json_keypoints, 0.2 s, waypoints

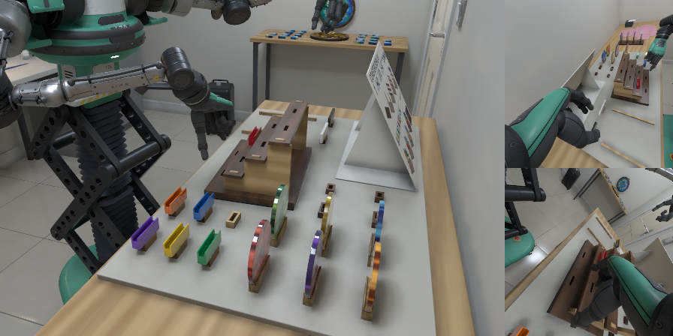R 456 -95 122, 21 4 -98, -20 98 0, 69, tips 16 -12 122, 15 101 125, 6 44 74, -10 40 65, -22 39 59. L 501 429 315, -22 -32 -92, -82 57 0, 40, tips 15 -19 125, 23 -74 125, 6 -74 125, -10 -40 66, -22 -39 59. Base. Camera 929 -804 501, -42 78 -46, 88 47 1
{"right": {"points": [430.6, -99.2, 239.1, 464.5, -138.3, 121.9, 446.5, -50.7, 121.6], "thumb": [15.6, -12.0, 122.5], "index": [15.2, 101.2, 125.1], "middle": [6.0, 43.7, 73.9], "ring": [-9.9, 40.3, 65.4], "little": [-21.7, 39.4, 58.8]}, "left": {"points": [527.2, 467.2, 425.8, 476.1, 446.5, 315.0, 525.4, 412.3, 315.0], "thumb": [14.8, -19.0, 124.6], "index": [23.4, -73.8, 125.4], "middle": [6.2, -74.2, 125.3], "ring": [-9.7, -40.5, 66.1], "little": [-21.7, -38.9, 59.3]}, "base": [0.0, 0.0, 0.000]}

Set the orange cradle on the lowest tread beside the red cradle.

{"right": {"points": [424.9, -153.1, 227.1, 458.2, -192.9, 109.9, 440.8, -104.7, 109.5], "thumb": [15.5, -11.7, 122.9], "index": [15.3, 105.0, 123.9], "middle": [6.1, 43.8, 73.6], "ring": [-10.0, 40.1, 65.4], "little": [-21.2, 39.4, 59.2]}, "left": {"points": [527.0, 466.9, 425.9, 475.9, 446.4, 315.1, 525.4, 412.0, 315.0], "thumb": [14.7, -18.8, 124.6], "ring": [-9.8, -40.6, 65.7], "little": [-21.5, -38.9, 59.3]}}
